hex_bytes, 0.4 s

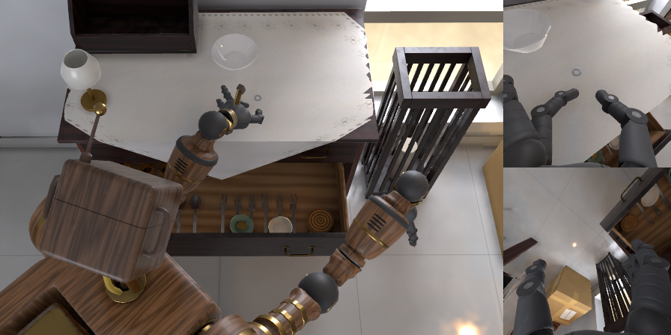R 380 1443 608, 0 100 0, -71 0 71, 126, tips 0 -75 145, 23 74 147, 0 74 147, -23 74 147. L -10 1381 953, 43 63 65, 84 -1 -54, 25, tips 0 23 145, 23 -103 129, 0 -21 146, -23 -103 129. Camera 1829, -1 88 48, 100 1 0

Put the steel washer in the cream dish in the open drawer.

8017FF8008008008000008008008008008008008008008008008008008C06BBA579A17B26B2CC2800800800800800800800800800800800800
